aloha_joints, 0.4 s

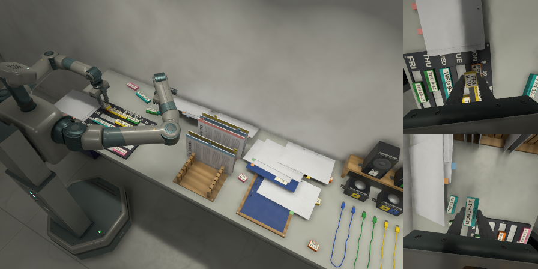R joints 78 57 -68 105 86 -103 136, 583 -365 149, 0 0 -100, -100 0 0, 35. L joints 83 25 -87 118 -97 94 3, 493 50 89, 1 0 -100, 100 1 1, 35. Torso joints 647. Base. Camera -362 -1117 1387, 56 29 -77, 48 -88 2
[1.442, 0.429, -1.511, 2.056, -1.685, 1.635, 0.060, 0.27, 1.359, 0.987, -1.194, 1.832, 1.500, -1.792, 2.382, 0.27, 0.647, 0.000, 0.000, 0.000]

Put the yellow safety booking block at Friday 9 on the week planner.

[1.421, 0.379, -1.536, 2.358, -1.683, 1.661, 0.409, 0.00, 1.368, 0.843, -1.218, 1.907, 1.501, -1.803, 2.608, 0.19, 0.649, 0.000, 0.000, 0.000]
